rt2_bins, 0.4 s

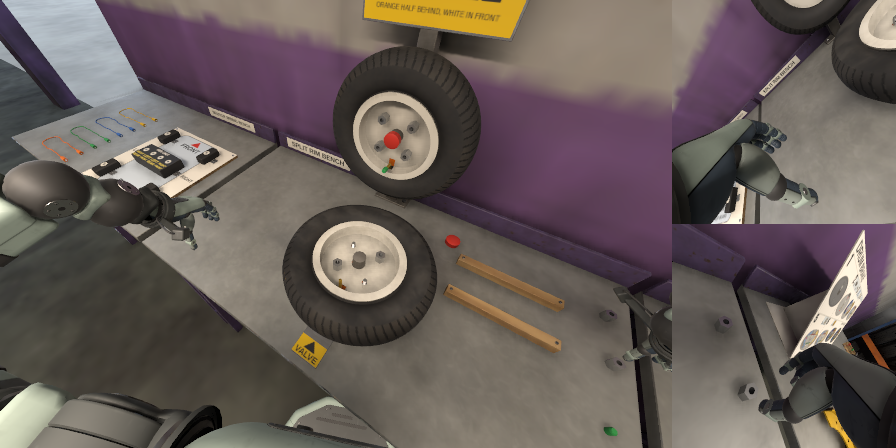R 349 -577 80, 0 -2 -100, 7 -100 2, 26, tips 12 12 105, 13 66 106, 5 36 62, -9 33 55. L 431 361 198, 0 1 -100, -100 6 1, 70, tips 13 2 105, 18 -81 105, 3 -81 105, -10 -81 102. Base. Camera 129 13 636, 64 11 -76, 16 -99 0

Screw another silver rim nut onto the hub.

0 132 132 90 128 129 106 171 128 128 128 128 128 128 128 128 128 128 128 128 128 128 128 128 128 128 34 128 128 128 128 128 128 128 128 128 128 128 128 128 128 128
